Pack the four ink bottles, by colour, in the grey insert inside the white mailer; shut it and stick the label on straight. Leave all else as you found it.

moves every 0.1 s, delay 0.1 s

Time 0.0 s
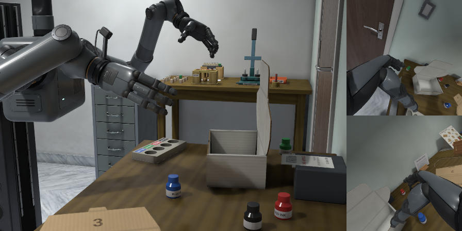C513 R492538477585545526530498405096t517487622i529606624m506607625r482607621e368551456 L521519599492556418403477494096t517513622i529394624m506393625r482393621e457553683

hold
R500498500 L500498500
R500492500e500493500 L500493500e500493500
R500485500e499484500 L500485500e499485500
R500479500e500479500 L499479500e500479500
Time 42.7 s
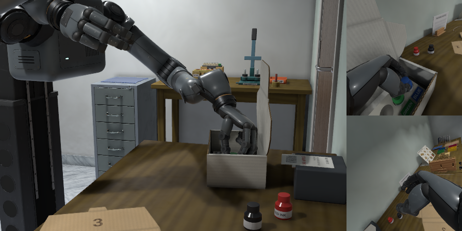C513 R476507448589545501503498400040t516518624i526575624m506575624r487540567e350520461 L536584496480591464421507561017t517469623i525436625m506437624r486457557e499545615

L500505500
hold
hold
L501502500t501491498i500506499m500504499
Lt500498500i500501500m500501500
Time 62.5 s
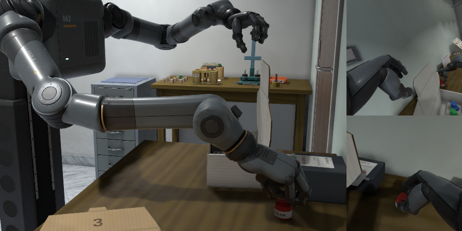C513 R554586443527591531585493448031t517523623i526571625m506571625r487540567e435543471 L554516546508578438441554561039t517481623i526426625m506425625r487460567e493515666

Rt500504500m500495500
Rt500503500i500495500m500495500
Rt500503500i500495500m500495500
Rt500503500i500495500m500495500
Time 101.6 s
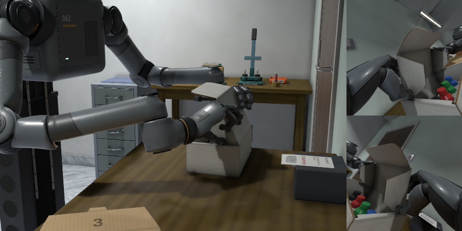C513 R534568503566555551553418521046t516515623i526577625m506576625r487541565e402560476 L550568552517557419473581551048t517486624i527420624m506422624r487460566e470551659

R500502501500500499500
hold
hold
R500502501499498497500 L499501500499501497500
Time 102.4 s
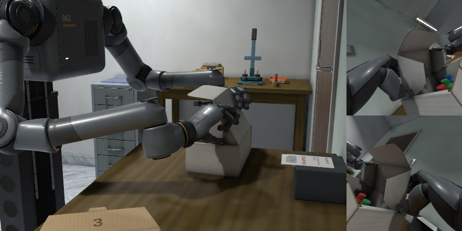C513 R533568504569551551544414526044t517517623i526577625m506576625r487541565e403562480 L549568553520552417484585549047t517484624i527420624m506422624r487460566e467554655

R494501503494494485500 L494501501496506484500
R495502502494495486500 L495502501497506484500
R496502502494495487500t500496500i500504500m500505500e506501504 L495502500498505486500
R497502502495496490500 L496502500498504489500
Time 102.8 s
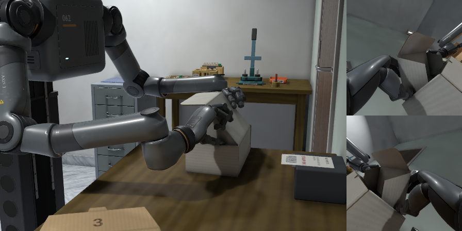C513 R530568505575541552523410537043t517517623i526577625m506576625r487541565e405565486 L546568554523542412508589545047t517484624i527420624m506422624r487460566e465559649

R498502501496497493500t500499500i500498500m500498500 L497501500499503491500
R499502501498498496500
hold
hold
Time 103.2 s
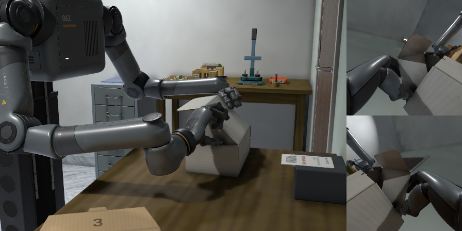C513 R529568506577536553511411544044t516517623i526578625m506577625r487541565e407565486 L545568554525538411521588543047t517484624i527420624m506422624r487460566e465560647

hold
R500501499 L501501500
R500501497 L501502500
R499497493500501501500t501498500i500501500m500501500r500500501 L501502501
R498491490500503503500m500503500 L501501502
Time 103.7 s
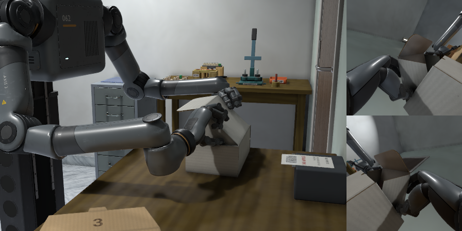C513 R529568505576536554511411544042t516517623i526577625m506575625r487541565e407565486 L545569554525538411521588543046t517484624i527420624m506422624r487460566e465560647

R496485488500505508500t500494500i501506500m500508500r500500501 L501501502
R494481487501507512500t500498500i500503500m500503500
R493479489501509513500t500495500i500505500m500505500
R492481493501510514500t500498500i500502500m500502500
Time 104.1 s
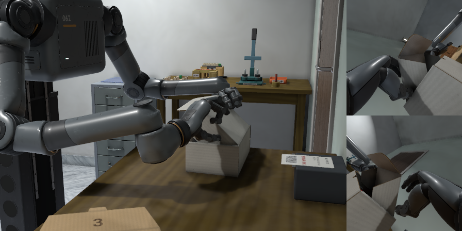C513 R527563500576544548524413542052t517513623i527581625m506581625r487540566e401563481 L545569554524538411521588543045t517483624i527420624m506422624r487460566e465560647

R493482498502511515500t500497500i500503500m500503500
R493485503502510515500
R492486508501509513500e487471468
R492487511501508512500i500499500e492490490
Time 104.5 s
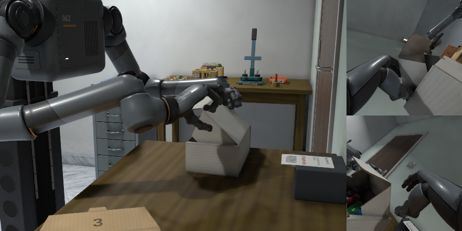C513 R524556498571560538549420534057t517510623i527584625m506584625r487540566e391554467 L545569554524538411521588543045t518483624i527420624m506422624r487460566e465560647

R493486514502508512500t500499500i500501500m500501500e497514516
R494486513502510513500
R495486511501511514500
R495488511501511515500
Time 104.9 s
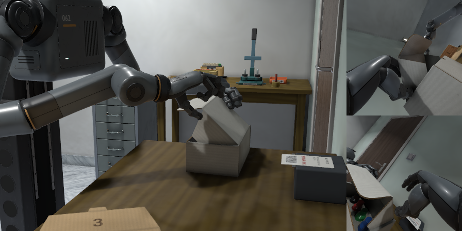C513 R520550503562572531567431525059t517509623i527584625m506584625r487540566e390556471 L545569555524538411521588543045t518483624i527420624m506422624r487460566e465560647

R496490513501510515500
R497492515501510515500
R499493516501510515500
R501495518501510515500
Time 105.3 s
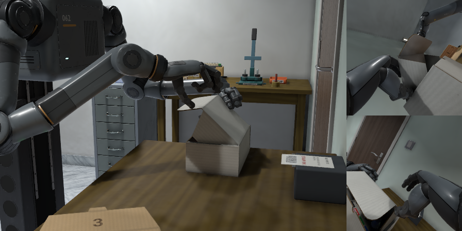C513 R518546509549584524584448511059t517509623i527585625m506585625r487540566e398563481 L545569555524538411521588543045t518483624i527420624m506422624r487460566e465560647

R503498519501510515500
R504499521500510515500
R505500523500509515500
R506502523501509514500
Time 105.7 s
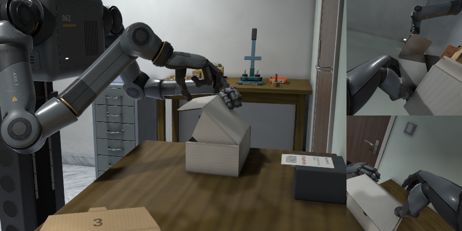C513 R518545517532593520595468496059t517509623i527585625m506585625r487540566e413563485 L545569555525538411521588543045t518483624i527420624m506422624r487460566e465560647

R507503525501510514500
R508504527501510515500e538486509
R511507530501509515500e539480500
R513510531501509514500e539476500
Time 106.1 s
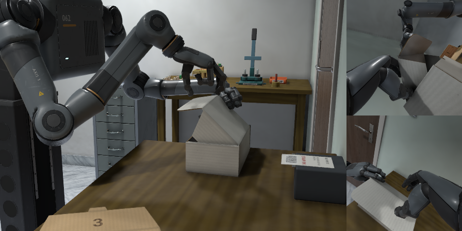C513 R521546528514597519598490481059t517509623i527585625m506585625r487540566e429559490 L545569555525538411521588543045t518483624i527420624m506422624r487460566e465560647

R512509527501508512500e533478502
R510507521501506509500e525481501
R506504512500504505500e515487500
R502502504500501502500
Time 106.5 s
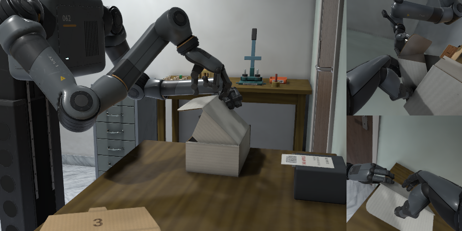C513 R526550540498598519595508469059t517509623i527585625m506585625r487540566e443550490 L545569555525538411521588543045t518482624i527420624m506422624r487460566e465560647

hold
R500500500
hold
hold
R498504501500500499500
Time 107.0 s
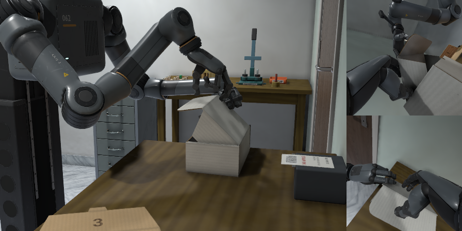C513 R526550541497598519594510468059t517509623i527585625m506585625r487540566e445549490 L545569555524538411521588543045t518482624i527420624m506422624r487460566e465560647

R495509502499500497500
R494509502498500492500
R495507502497500488500t500501500i500499500m500499500
R495507502496499486500
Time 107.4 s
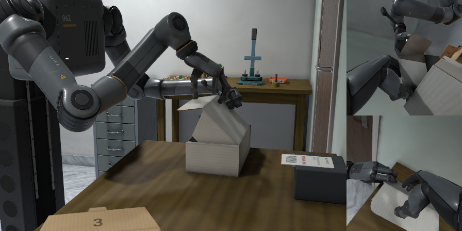C513 R525553542503598518595503468059t517509623i527585625m506585625r487540566e441551489 L545569555524538411521588543045t518482624i527420624m506422624r487460566e465560647

R495508501495500486500t500502500
R496507501496500488500t500501500i500499500
R497505501497500491500 L501500501
R499503501 L504497505500500501500t499504500i500499500m500498500
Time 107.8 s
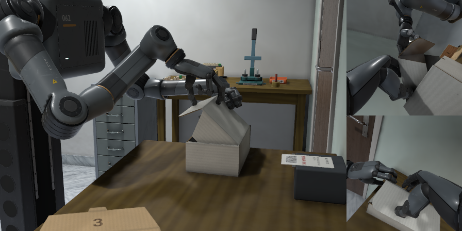C513 R523556542522597511593482469057t517511623i527584625m506584625r487540566e434554485 L545569555525538411521588543045t517482624i527420624m506422624r487460566e465560647

R500502500500500499500t500500501 L506492511502499504500r500500501e504493511
L507489514504498509500t499508500i500495500m500494500e504487519
Rm500499500 L506490514506498513500t500503500i500498500m500498500e505484522
L507491513508498515500t500507500i501494500m500494500
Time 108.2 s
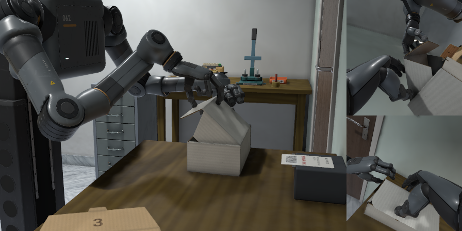C513 R523556543526596510593478469057t517510624i527583625m506584625r487540566e433554484 L547566559523542412514588546052t517487624i527419624m506419624r487460566e466557651

Rm500498500 L507492512508498516500t500502500i500498500m500498500
L508495510508497516500t500506500i500495500m500494500
Rt500499499i500499500 L508499507509497516500t500502500i500498500m500498500
Rt500505499i500496500m500497499r500500499 L507501504508497516500t500506500i500495500m500495500
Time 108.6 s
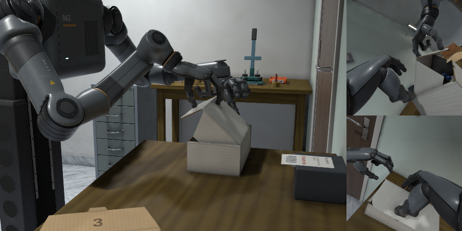C513 R523556543526596510593478469057t517510624i527583625m506584625r487540566e433554484 L550564564514557419492582557062t517492624i527414625m506414624r487460567e470549661

Rr500500497 L507502503508497516500t500502500i500498500m500498500e516475513
Rt500507500i500496500m500495500 L508503503508498516500t500505500i500495500m500495500e518472512
Rt500506500i500496500m500495500r500500497 L509502503508498517500t500503500i500498500m500497500e519473508
Rr500500497 L508503503509497517500t500505500i500495500m500495500
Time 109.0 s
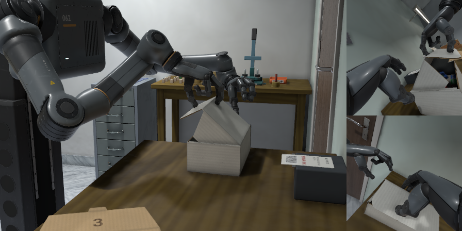C513 R523556543526596510593478469051t517514623i527580625m506582624r487541564e433555484 L553565566501569428471569566071t516497624i528409625m506410624r487460567e477538666

Ri500497500m500496500 L508503502509497516500t500503500i500498500m500497500
Rt500501500r500501498 L507505500508497516500t500504500i500496500m500496500
Rr500501500 L505506498508497516500
Rr500500501 L504509495509497516500t501503500i500496500m500497500
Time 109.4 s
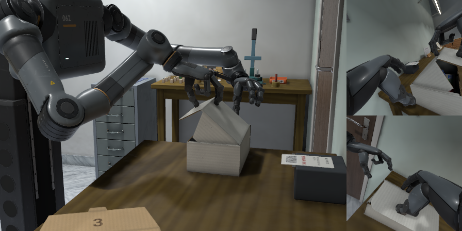C513 R523556543526596510593478469045t517517623i526577625m506579625r487541561e433555484 L556567567485576437453550572081t516502624i528405625m506405624r487460567e485528667

Rt500499500r500499502 L502511492509498516500t501503500m500497500
Rr500499502 L499513488508498516500i500498500
Rr500500502 L498514485508497516500t500502500i500498500m500497500
Rr500500502 L497515483508497516500m500498500
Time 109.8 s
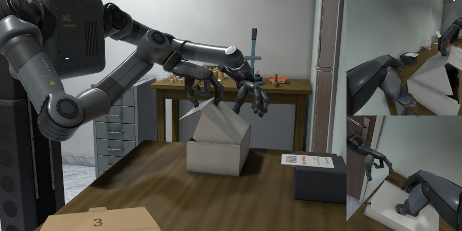C513 R523556543526596509593478469045t517516623i526576625m506579625r487540563e433555484 L556572564467578447440526576088t517506624i528401625m506401624r487460567e492523663

L497516484508497515500t500501500
Rr500500501 L497513486506498512500
Rr500500501 L498509490505499508500e509498489
Ri500501500 L499504495503499504500e506497494
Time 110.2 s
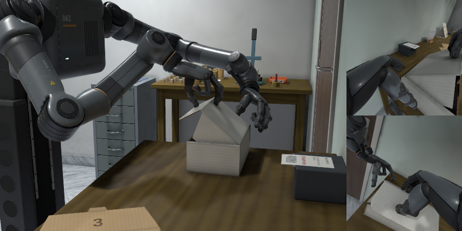C513 R523556543526596510593478469045t517516623i526576625m506578625r487540564e433555484 L554579557452575455434504575092t517508624i529399625m506399624r487460567e498523656

Le502498499
hold
hold
L494502501
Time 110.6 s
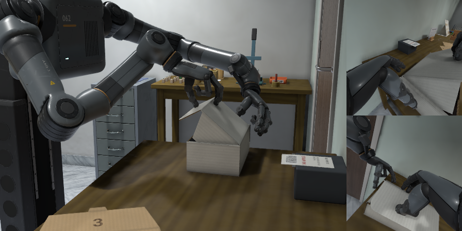C513 R523556543526596509593478469046t517515623i526577625m506578625r487540565e433555484 L554580556450575456433499575092t517507624i529399625m506399624r487460567e500522654

R500501501499500499500 L489504502500499500500
R502504507497500497500t500498500i500502500m500501500r500500501 L487504503
R505507512494500495500 L487503502
R506509514493501493500t500493500i501508500m500508500r500500501e508497504 L492502501
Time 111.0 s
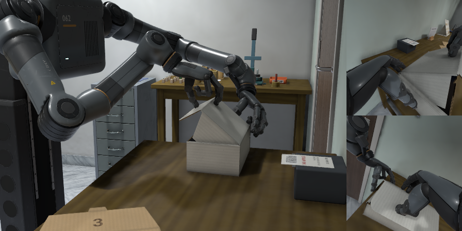C513 R524557544528596507592476470046t517515623i526577625m506578625r487540565e433555485 L550581557450575456433499574092t517507624i529399625m506399624r487460567e498522657

R506508514492501490500t500499500i500503500m500503500r500500501
R504505510492501487500t501498500i500503500m500503500
R502502505493501484500t501502500i500499500m500499500
R501500503494501483500t501503500 Li500503501
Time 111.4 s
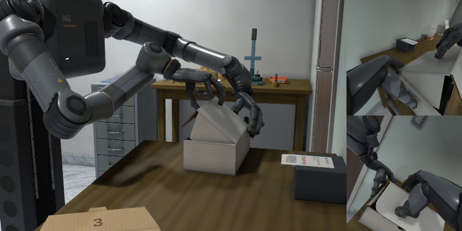C513 R527559549541591495587459472057t516509623i527582625m506583625r487540567e436554487 L548581557450575456433499574093t517508624i529397624m506399624r487460567e497521658

R501501503494501483500t501505500i500497500m500497500
R503503502494501483500t501505500i500498500m500498499e499498496
R506506500495500484500t501512500i500495500m500495499r500500498 Li500504501
R506507499496500487500t502520498i499491499m500492498r500500497
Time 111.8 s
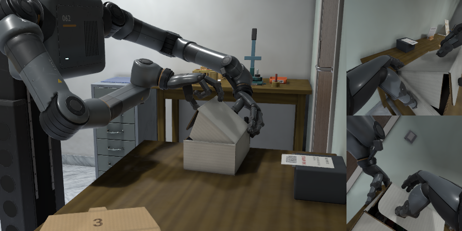C513 R528559550562577486574436477053t516511623i527580625m506581625r487540567e435554485 L548581557450575456433499574093t517508624i529397624m506399624r487460567e497521658

R505508498498500491500t503527495i499487498m500488497r500500497 Li500505501
R504505498499500495500i499489498m500489498r500500497
Rt500491501i500503500m500503502r500500503
Rt499483503i501506501m500507503 Li499505502
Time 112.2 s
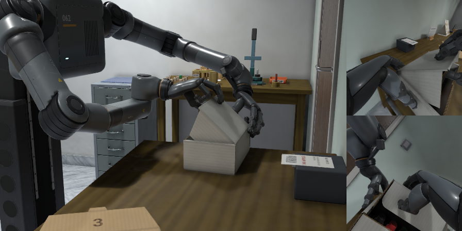C513 R530561550572567483564426480024t518531621i526571624m506571622r487540563e435553484 L548581557450575456433499574093t517508623i529398624m506399624r487460567e497521658

R501502499t499481503i501507502m500508503
Rt499488501i500503501m500503501
Rm500499499 L499501500500500500500
Rt500498500i500499500m500498499
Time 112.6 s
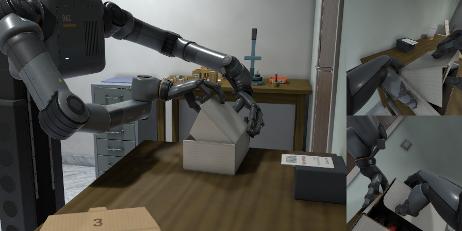C513 R530561549572567483564426480051t517512624i526579625m506579626r487540567e434554484 L548581557450574455433499574092t517508623i529399625m506399624r487460567e497521658

Rt501510499i500496499m500496499r500500499
R500501500t501513499m500496499r500500498 L500500500i500504500
R497505504500502500500r500500497
R493510508500504501500i500497499m500496499
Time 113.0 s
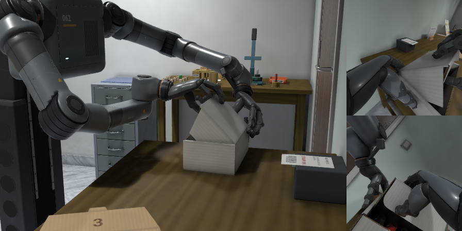C513 R530561549572567483564426480046t517514624i526577625m506576625r487541566e434554484 L548581557450574455432499574091t517508624i528400625m506399624r487460567e497521658

R492512509501504504500i500496499m500496499 Li500502500
R492512507503502508500t500503500i500497500 Li500501500
R493508504503501509500t500501500i500500501m500499500e498503504
R494503503503500509500t500499500i500501500m500501500r500500501 Li500499500
